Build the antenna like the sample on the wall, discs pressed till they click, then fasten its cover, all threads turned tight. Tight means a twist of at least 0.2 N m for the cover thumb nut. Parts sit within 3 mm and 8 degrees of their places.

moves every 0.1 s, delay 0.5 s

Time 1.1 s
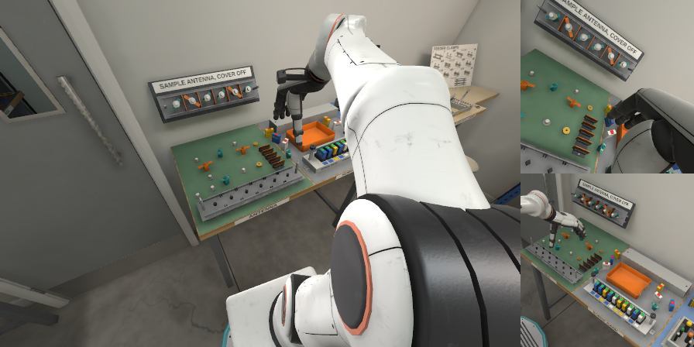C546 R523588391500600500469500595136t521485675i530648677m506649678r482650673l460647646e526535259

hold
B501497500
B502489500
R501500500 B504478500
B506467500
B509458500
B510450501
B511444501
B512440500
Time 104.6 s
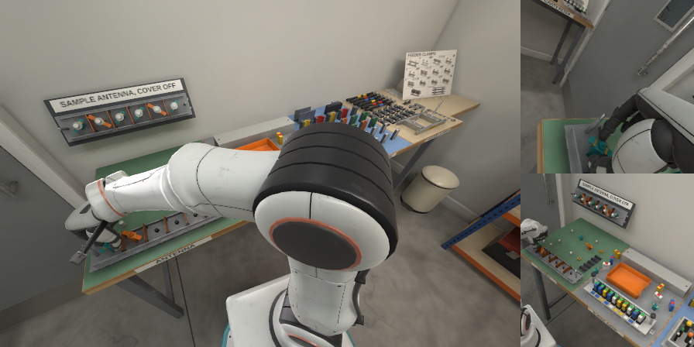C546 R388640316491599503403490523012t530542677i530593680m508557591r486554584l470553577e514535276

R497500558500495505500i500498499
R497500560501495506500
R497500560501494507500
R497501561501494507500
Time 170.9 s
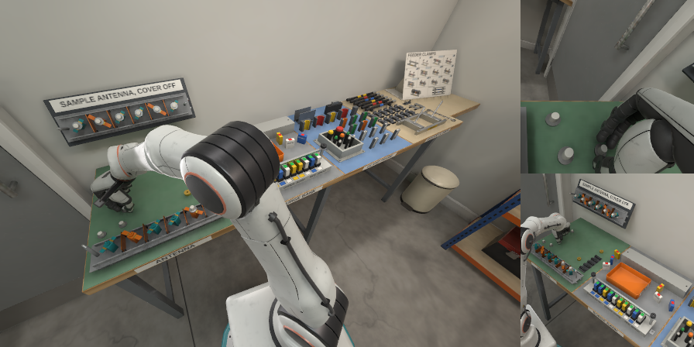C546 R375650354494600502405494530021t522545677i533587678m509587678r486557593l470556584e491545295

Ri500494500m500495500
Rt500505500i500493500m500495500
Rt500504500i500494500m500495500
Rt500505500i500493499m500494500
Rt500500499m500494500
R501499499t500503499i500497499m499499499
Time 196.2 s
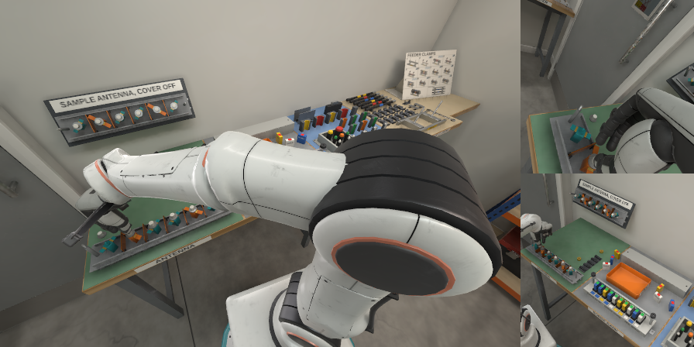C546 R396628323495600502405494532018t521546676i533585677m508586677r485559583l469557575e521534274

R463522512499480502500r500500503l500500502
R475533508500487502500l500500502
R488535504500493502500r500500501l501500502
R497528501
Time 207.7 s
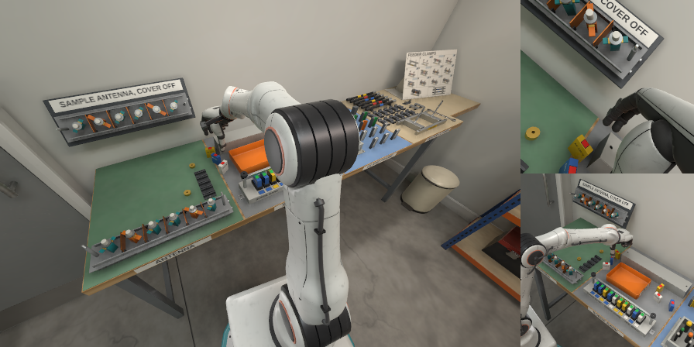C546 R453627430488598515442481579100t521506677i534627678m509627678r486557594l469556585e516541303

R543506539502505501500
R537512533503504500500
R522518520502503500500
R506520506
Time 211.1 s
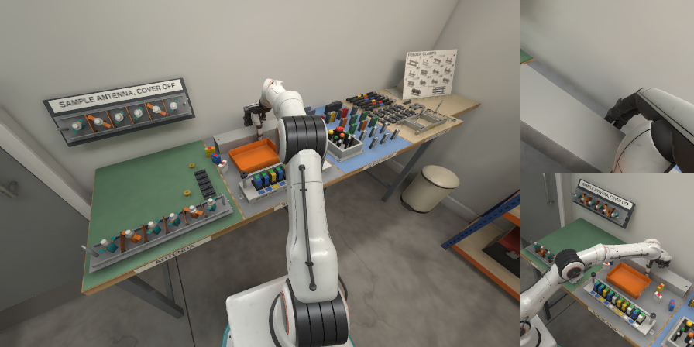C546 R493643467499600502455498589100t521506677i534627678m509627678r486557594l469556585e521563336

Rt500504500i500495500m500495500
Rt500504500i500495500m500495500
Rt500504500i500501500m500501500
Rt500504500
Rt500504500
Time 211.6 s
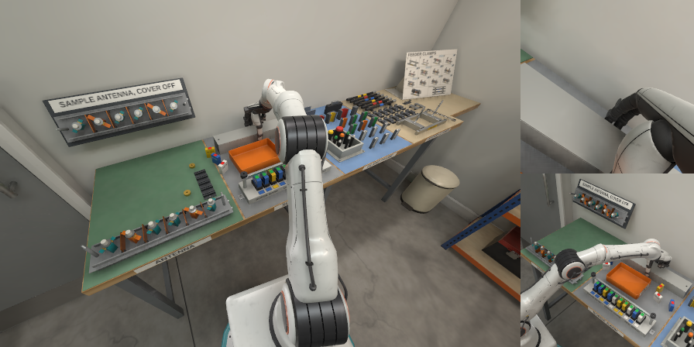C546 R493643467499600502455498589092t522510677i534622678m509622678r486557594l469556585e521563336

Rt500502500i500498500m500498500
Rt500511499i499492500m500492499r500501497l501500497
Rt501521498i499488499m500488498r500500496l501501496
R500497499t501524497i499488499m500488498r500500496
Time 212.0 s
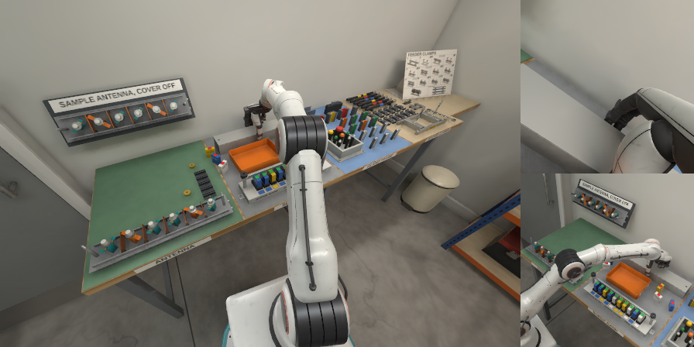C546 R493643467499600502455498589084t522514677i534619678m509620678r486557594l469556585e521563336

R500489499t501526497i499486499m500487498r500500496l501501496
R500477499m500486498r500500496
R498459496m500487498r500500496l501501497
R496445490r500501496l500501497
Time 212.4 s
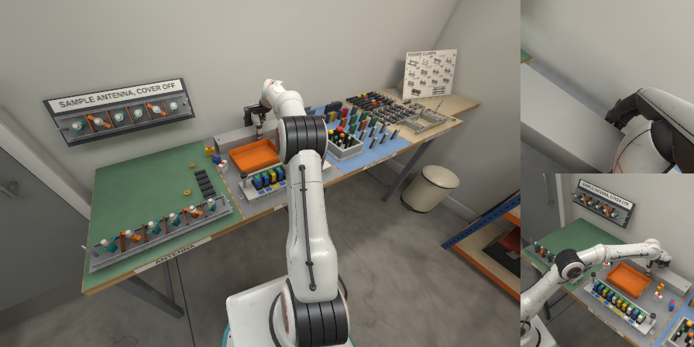C546 R493643467499600502455498589081t522517677i534619678m509619678r486557593l470556584e521563336

R490442480
R485448470r500501496l500501497
R479460460
R474471451t502526496r499501497l500501497
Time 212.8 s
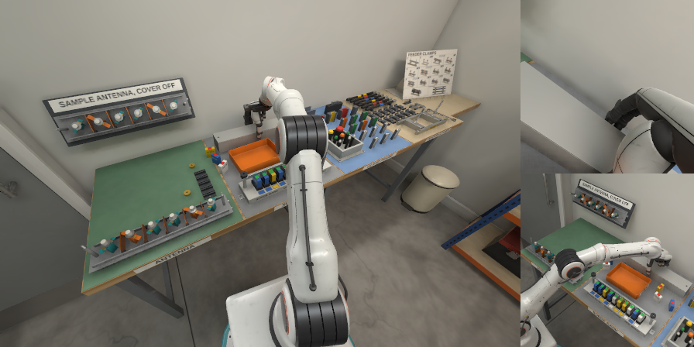C546 R493639467499600502455498589078t521517677i534617678m509617678r486557588l470557579e522563335

R472484446
R471492444r499502498
R471498443
R471499443
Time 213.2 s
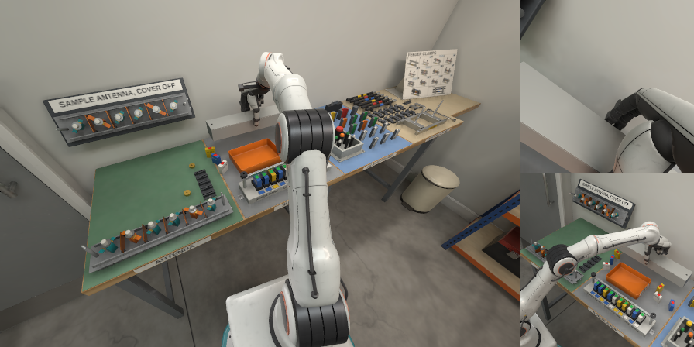C546 R488614457499600503455497589078t521517677i534617678m509617678r486558583l470558575e520551322

R471499444499499500500r500502499
R470499443
R471499443
R472498444
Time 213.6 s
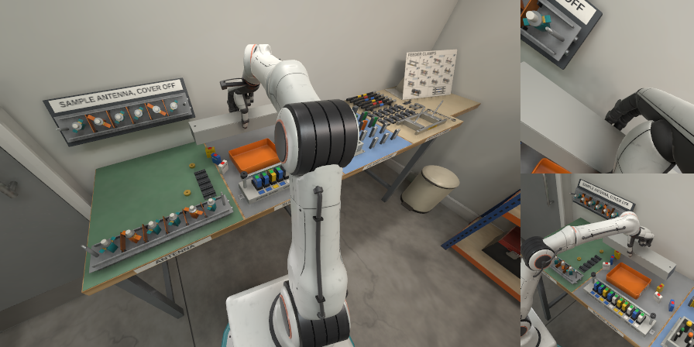C546 R476608434499600503455497589078t521517677i534617678m509617678r486559580l469559572e519540301

R471498443
R471499444
R471499443
R471499444
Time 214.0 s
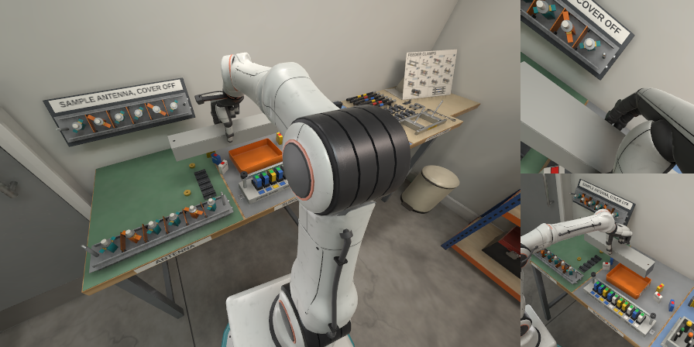C546 R462609410499600504455496589078t522517677i534617678m509617678r486561579l469559572e522535283

R471498444
R471499444
R471499444
R471499444
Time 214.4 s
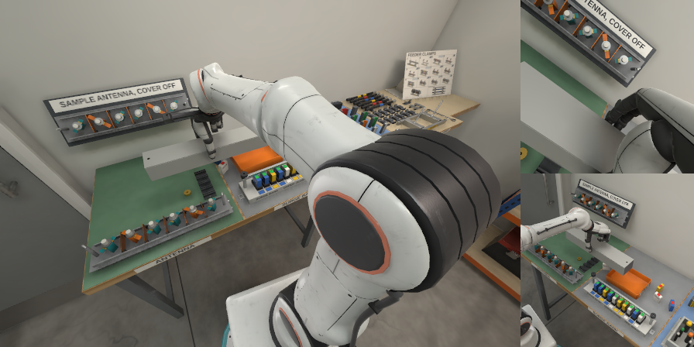C546 R451609388499600503455496589078t522517677i534617678m509617678r486561579l469559572e527534272

R471499444
R472501446
R477512456
R485526471
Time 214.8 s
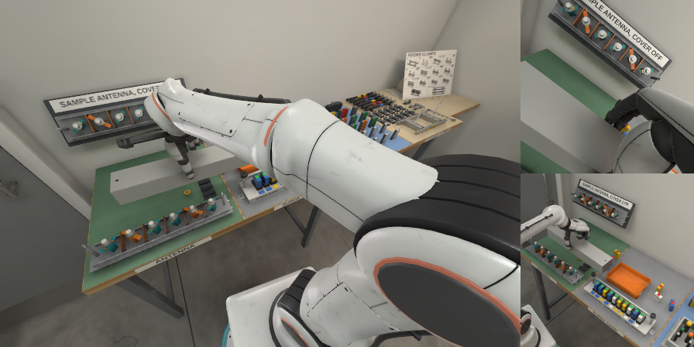C546 R438608364499600504455496589078t522517677i534617678m509617678r486561579l469559572e534534265

R492538485
R498542495499499501500
R501537499
R501526501
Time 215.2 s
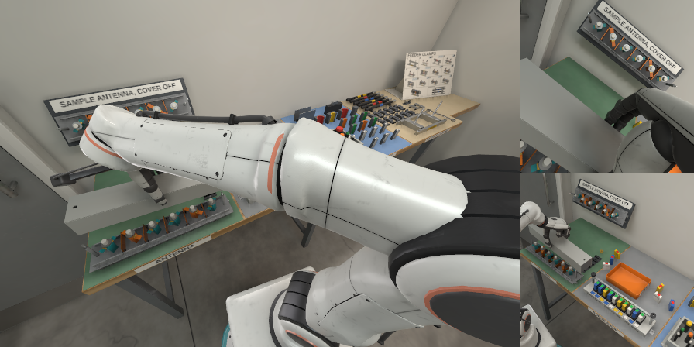C546 R424609337499600504455496589078t522517677i534617678m509617678r486561579l469559572e538534267

R501514501
hold
hold
hold
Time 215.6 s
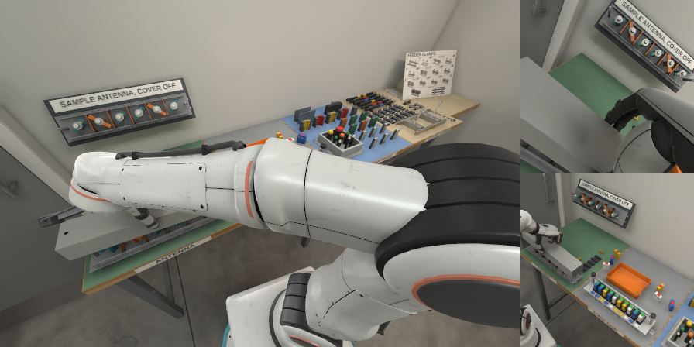C546 R421626331499600503454497589078t522517677i534617678m509617678r486561579l469559572e534534268

hold
hold
R502499501
R503499501
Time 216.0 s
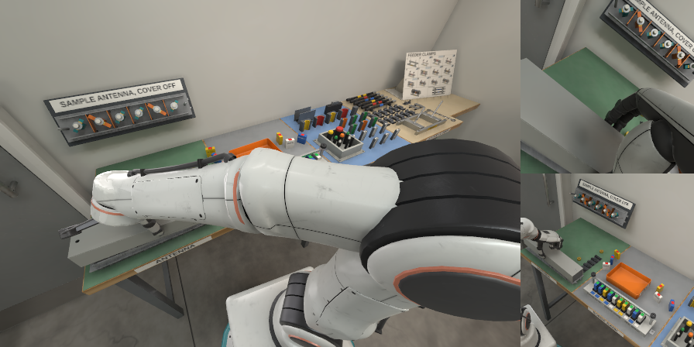C546 R420632331499600503454497589078t522518677i534617678m509617678r486561579l469559572e533534269

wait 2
R501501501500500499500
R500503501500500497500
R500505501501501497500
R500505501501500497500
R501504500501500497500
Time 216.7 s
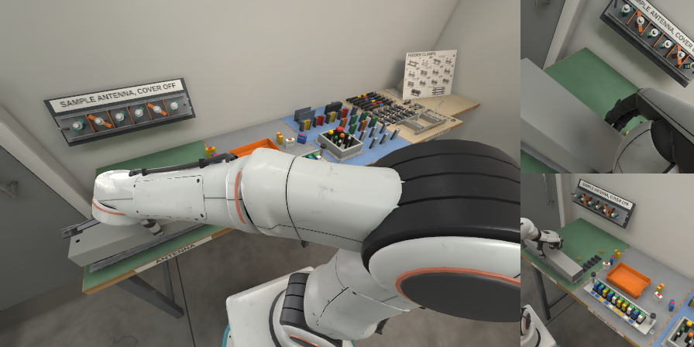C546 R421632332499600503454497589078t523518677i534617678m509617678r486561579l469559572e533534269

R501504500501500498500
R501504500501500498500
R501505500501500498500
R501504500
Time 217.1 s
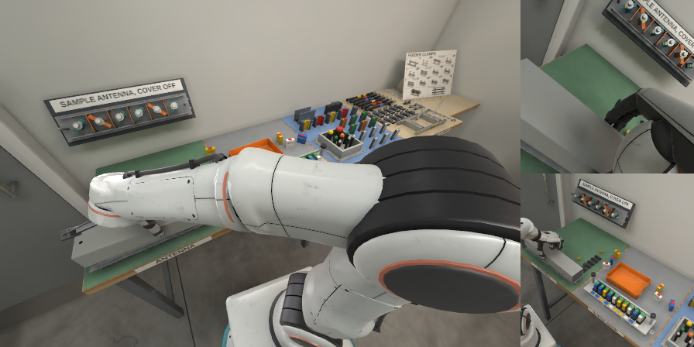C546 R420634332503600504454498589078t523517677i534617678m509617678r486561579l469559572e530534270

hold
hold
R502501501t500513499i500493500m499494499
Rt500499500i500499500m500499500
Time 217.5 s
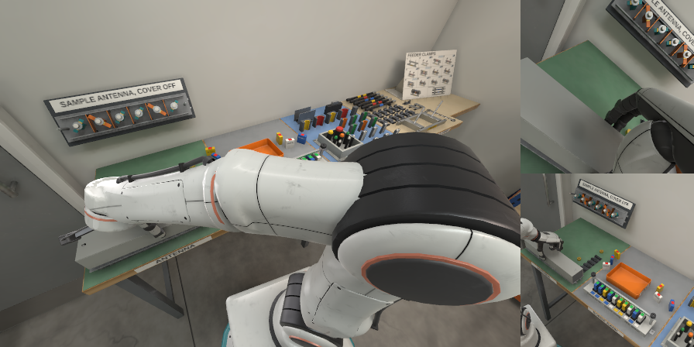C546 R420636332506600505454499589078t523518677i534617678m509617678r486561579l469559572e528534271

Ri500501500m500501500
Rt500499500i500502500m500502500
Rt500499500i500502500m500502500
R501500500t500498500i500503500m500503500
Rt499491500i500507500m500507500r500498505l500498504
Rt499493500i500505500m500506500
Rm500503500r500497509l501498508
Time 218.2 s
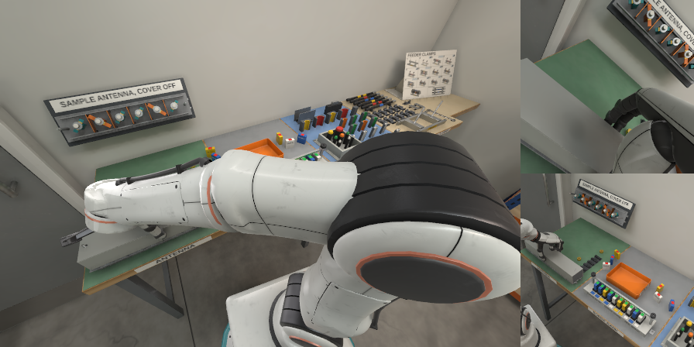C546 R420637332506600505454498589082t523515677i534618678m509618678r486561579l469559572e527534271

Rr500498507l501498506
Rr500500505l500500504
Rr500500503l500500502
R501493500r500500503l501500503
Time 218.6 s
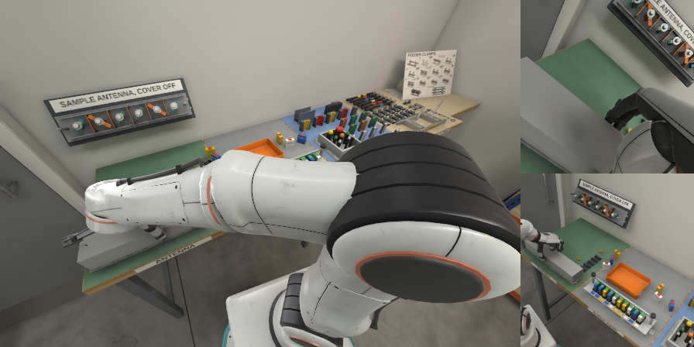C546 R421637332507600505454499589093t522509677i534624678m509624678r486560582l469558574e527534271

R501483500t500501500l501500502
R501475500r500500502l501500502
R502474500
R502480500l500499501
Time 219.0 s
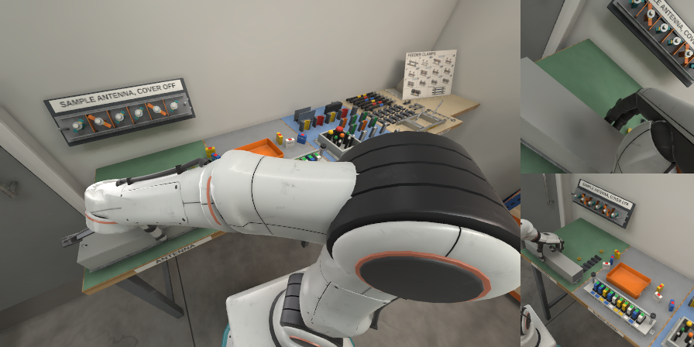C546 R421637332507600505454499589097t522507677i534625678m509625678r486558590l469556581e527534271

R501491500
hold
hold
hold
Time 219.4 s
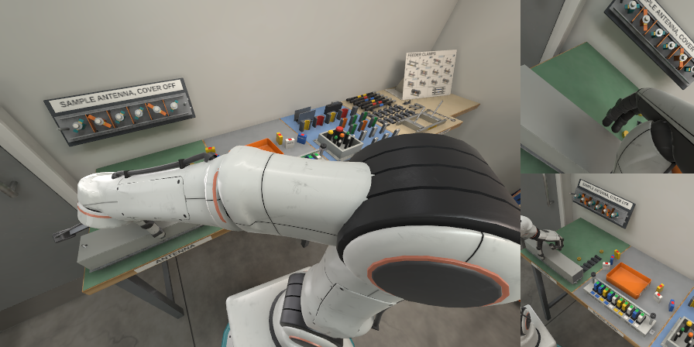C546 R420629332506600505454498589096t522508677i534625678m509625678r486558593l470556584e530534270

R502499509500498500500t500506500i500495500m500494500
R502499518500495501500t500512500i500489500m500489500
R502499529500492501500t499512500i500488500m500488500
R503499537500490501500t499511500i500488500m500488500
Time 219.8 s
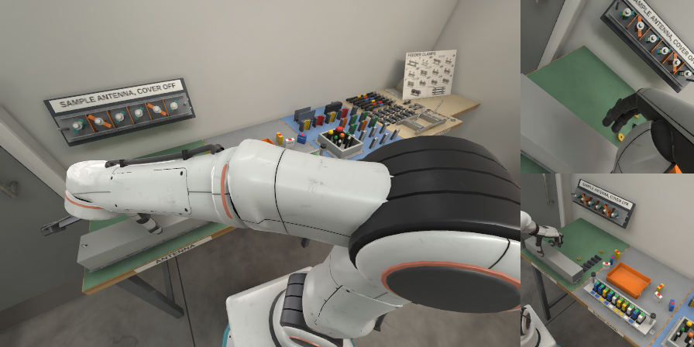C546 R420626332507600505454498589096t522508677i534625678m509625678r486557594l470555585e531534270

R504500543499489501500t500510500i500488500m500488500
R504500547499488502500t500509500i500488500m500488500
R504499549500487502500t500509500i500487500m500488500
R504498549501487502500t500509500i500494500m500495500
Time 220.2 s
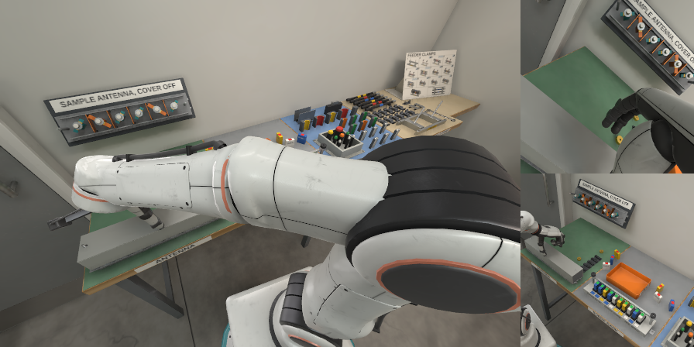C546 R421626337506600505449499586080t522516677i534617678m509617678r486557594l470555585e530534270

R504498549500488502500t500509500i500495500m500495500
R504499549500488502500t501507499i499495499m500496499r500500499l501500499
R504501549500488502500t500501500i500498500m500497500r500499500l501500500
R504503550500488502500t500504499i499497499m500498499
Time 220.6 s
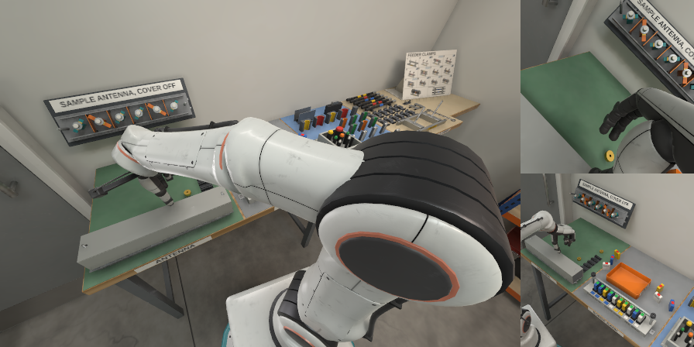C546 R422626356504600504435500576052t521528677i534601678m509601678r486557594l470555585e524534274

R503506550500487502500t501517496i499492498m500493498r500500497l500501497
R503510549499487501500t500499500i500501500m500501500r500501500l500501500
R503514546499488501500t499495501m500502501r500500501l500500501
R503518544500488502500m500504502
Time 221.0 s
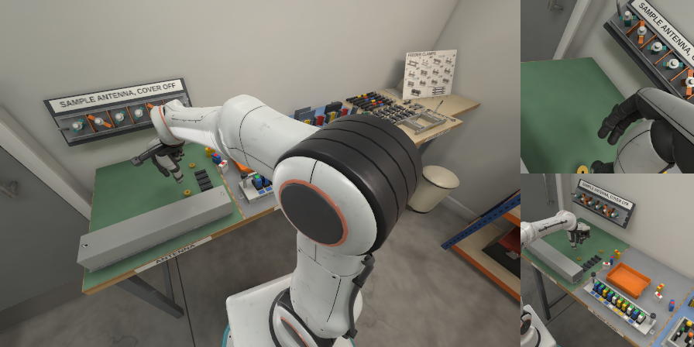C546 R423626378502600503421500562034t522538676i534593678m509594677r486557593l470555584e515536285

R503520538500490502500
R503522531500492501500
R502520519500495501500
R501519507
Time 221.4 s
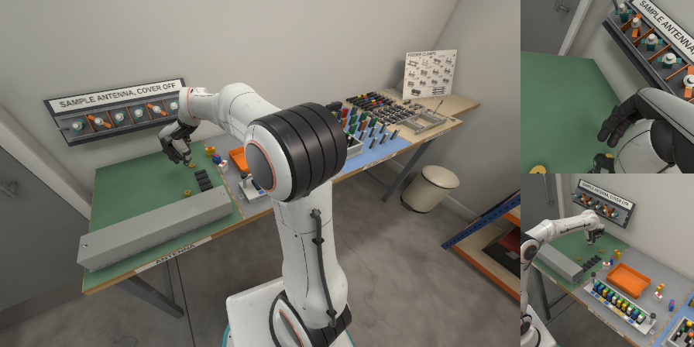C546 R424630399501600501411500545026t522544675i533591677m509592677r486557592l470556583e507543304

R501511500501500501500
hold
hold
hold
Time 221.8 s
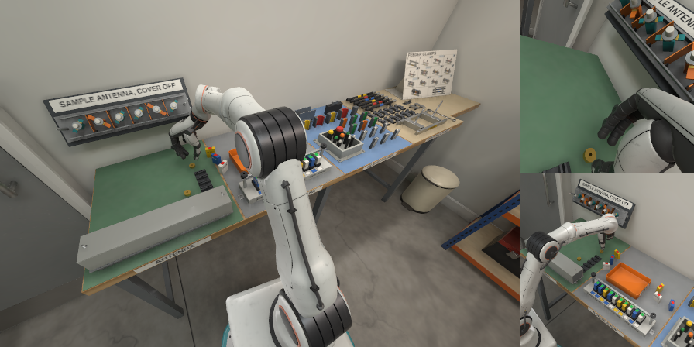C546 R425638414499600500405499532034t521539676i534594678m509594678r486557594l470555585e503551317

hold
hold
hold
R500499498
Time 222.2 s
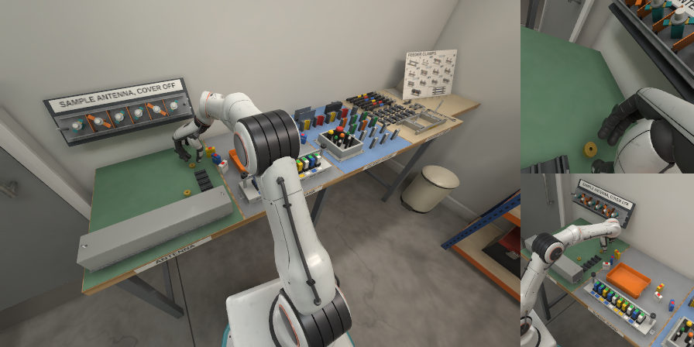C546 R425643416498600500405498530034t521539676i534594678m509594678r486557594l470555585e503553320

hold
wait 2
R501502495
R500506490
R499510490
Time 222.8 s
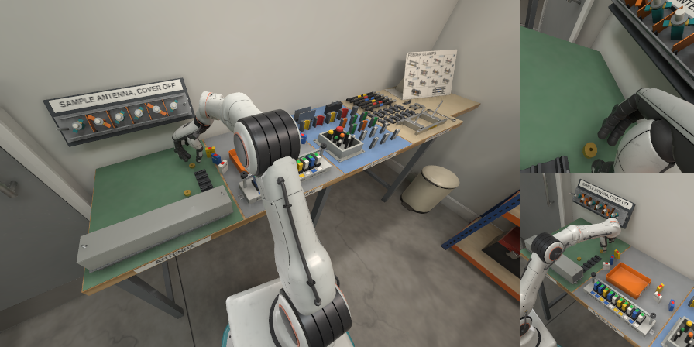C546 R424643415498600501405498530034t521539676i534594678m509594678r486557594l470555585e503553320

R499513494
R500512497
R501509498
R501504499
hold
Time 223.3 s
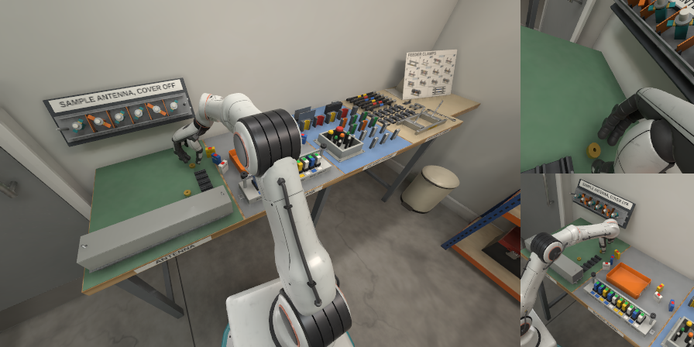C546 R424645413498600501405498530034t521539676i534594678m509594678r486557594l470555585e503552319

Rt500500501
hold
R501501499t500501501i500498501m500497500
R501500499t500505500i500496500m500495500
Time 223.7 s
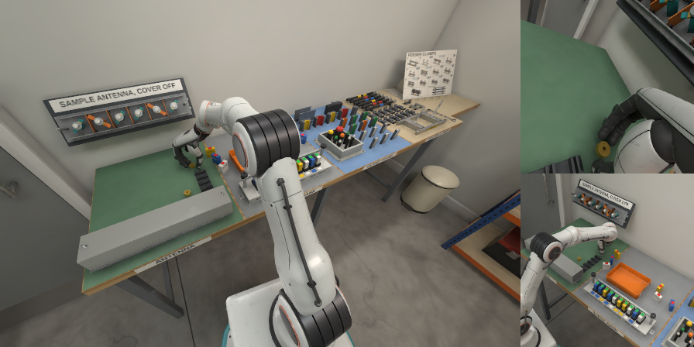C546 R424650412498600501405498530034t521539676i534594678m509594678r486557594l470555585e502552319

R501499499t500506500i500495500m500495500
Rt500506500i500494500m500494500
Rt500505500i500495500m500494500
Rt500505500i500494500m500494500
Rt500501500i500494500m500500499
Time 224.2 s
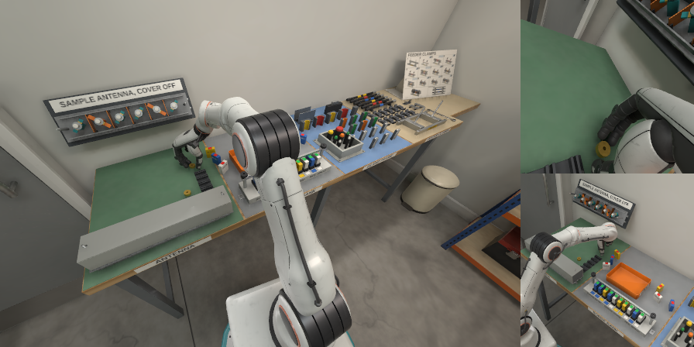C546 R424650412499600500405499530031t521540677i534592678m509592678r486557594l470555585e502553319

Rt500503499i500499500m500498499
Rt501507498i499499499m500496498r500500499l500500499
Rt501511497i499497498m500494498r500500496l501500496
hold
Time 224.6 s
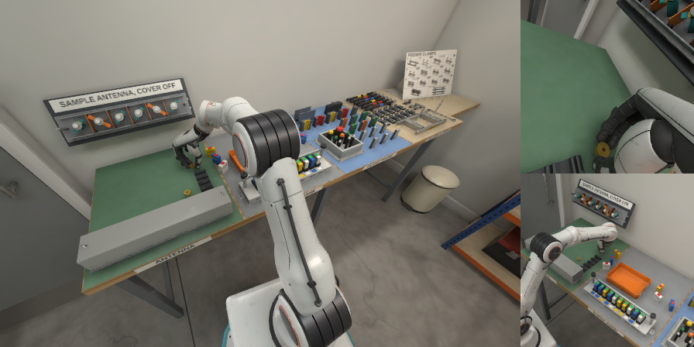C546 R424650412498600500405498530020t521545677i534586678m509586679r486557594l470555585e502552319

R500497500r500500496l501501496
R500489499r500500496l501501496
R502479497500498500500r500500496
R509467489500493500500r500501496l500501497
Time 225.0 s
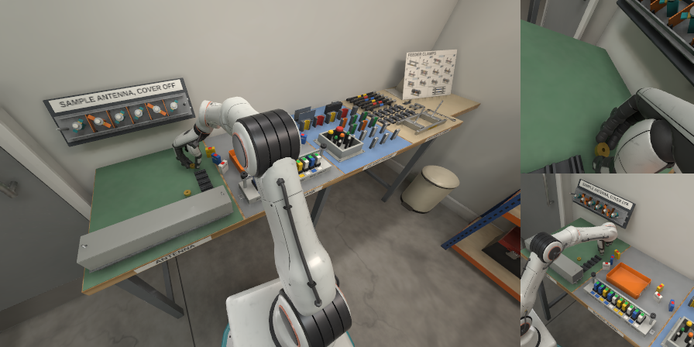C546 R424650412498600500405498530018t521545677i534585678m509585678r486557592l470555583e502552319

R517460481500487500500t501510497i499496499m499494498r499501496l500501497
R524458472500482500500t501511497r499501496l500501497
R529461466499479500500i499495499r499501496l500501497
R532467462499478499500
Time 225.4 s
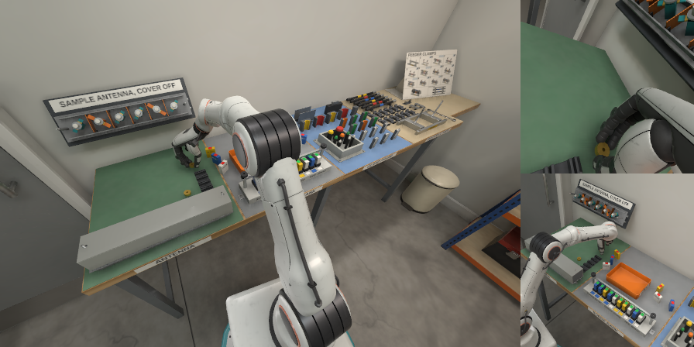C546 R424646411498600500404498529018t521546677i534585678m509585678r486557587l471556578e503551318

R534474459498477499500r500502498l500501498
R535483456498477499500i499495498r500502499l500501499
R538492454498476498500
R538497453497476498500r499502499
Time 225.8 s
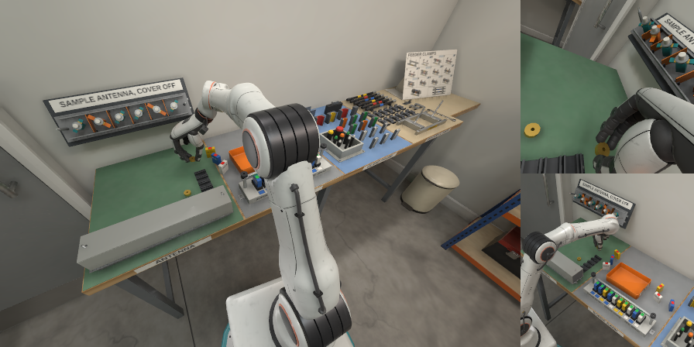C546 R431630402498600502400498508018t521546677i534585678m509585678r486557582l470558575e507547312

R538499453497475498500
R537499454497475498500
R533500458497477498500
R524506471497484498500
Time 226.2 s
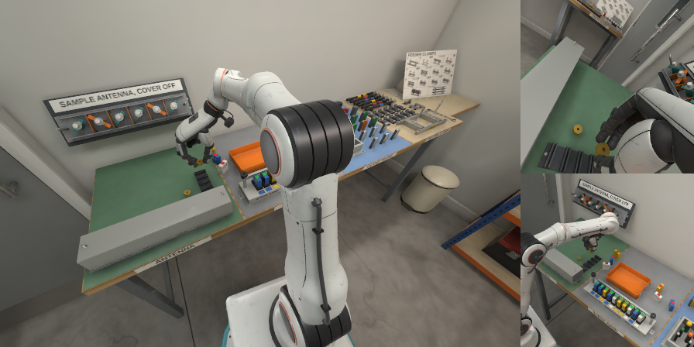C546 R448621381497600502405498469017t521546677i534584678m509585678r486560580l469559572e516539300

R513510485498491498500
R506508494
R502503498498499499500
hold
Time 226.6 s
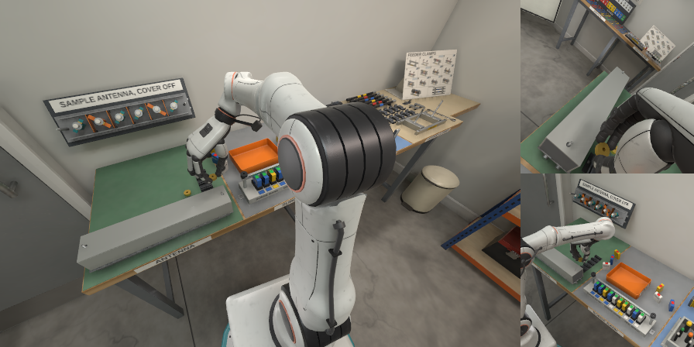C546 R463621362497600501422499438017t521546677i534585678m509585678r485561579l469559572e520536290

hold
R504502497
R507504494
R505505495
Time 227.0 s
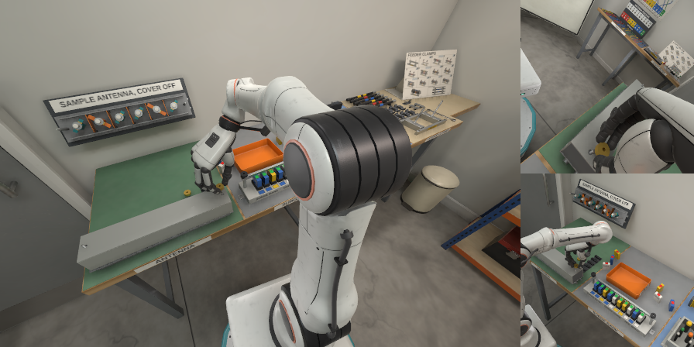C546 R466624358498600500427499432017t521546677i534585678m509585678r485561579l469559572e521536289

R502506498
R501507500
R501507500
hold
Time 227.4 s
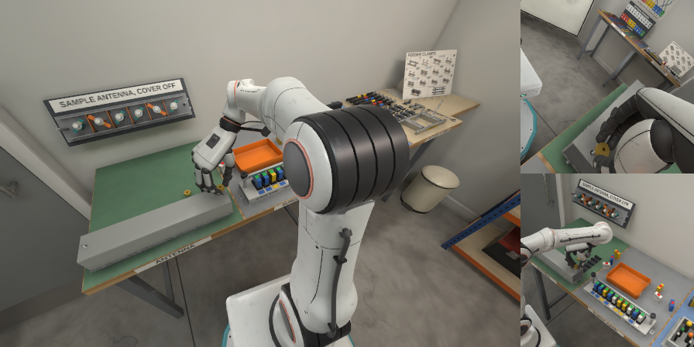C546 R467625357499600499427498432017t521546677i534585678m509585678r485561579l469559572e521536289

hold
hold
R501499500
R500494500
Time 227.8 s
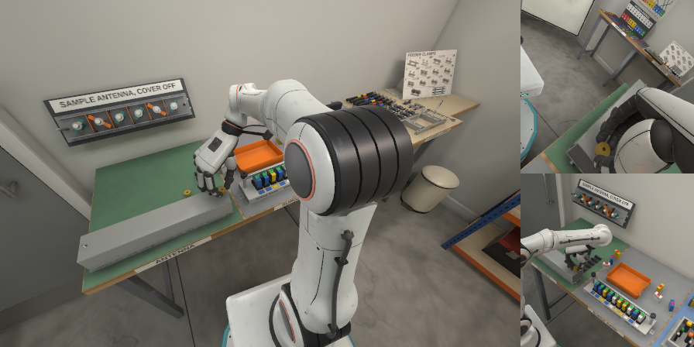C546 R468627356498600499427498432017t521546677i534584678m508584678r485561579l469559572e521536289

R497492502
R495491504
R497495503
hold
R501499500
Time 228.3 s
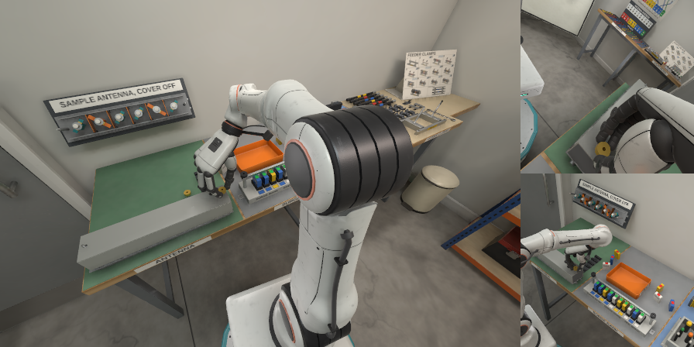C546 R468626356499600499427498432017t521546677i534585678m508584678r485561579l469559572e521536289

hold
hold
hold
R504502497
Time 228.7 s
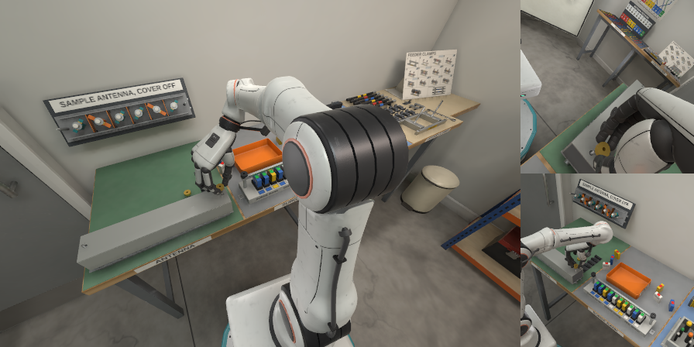C546 R466624358499600499427498432017t521546677i534585678m508584678r485561579l469559572e521536290

R506505495
R505506496499500499500
R502507498
R500507499500500500500
R500507499
hold
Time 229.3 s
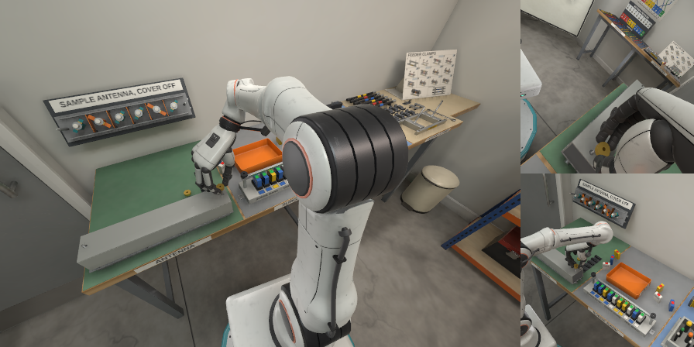C546 R467625357499600499427498432017t521546677i534585678m508584678r485561579l469559572e521536289

hold
Rt500511497i499495498m500497499
hold
hold
